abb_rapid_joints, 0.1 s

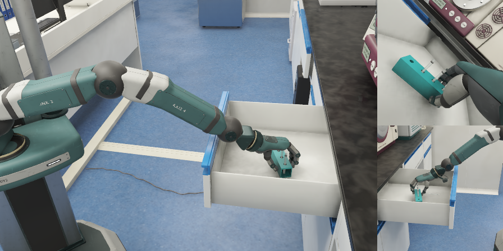R joints -61 70 57 -3 -1, 446 717 32, 17 28 -94, 45 83 33, 35, tips 15 21 125, 21 71 126, 4 71 126. Torso joints 475. Camera 1037 31 749, -72 43 -54, 54 84 -5
MoveAbsJ [-60.7,70.0,56.5,-2.9,-1.2], vmax, fine, tool0;
g_MoveTo 34.8;
Set_thumb [15.3,21.3,125.1];
Set_index [21.4,71.2,125.6];
Set_middle [4.0,71.0,126.1];
Set_torso [475.5];

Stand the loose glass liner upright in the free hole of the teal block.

g_MoveTo 20.5;
Set_thumb [15.3,26.3,124.1];
Set_index [21.4,70.9,125.5];
Set_middle [4.0,70.5,125.0];
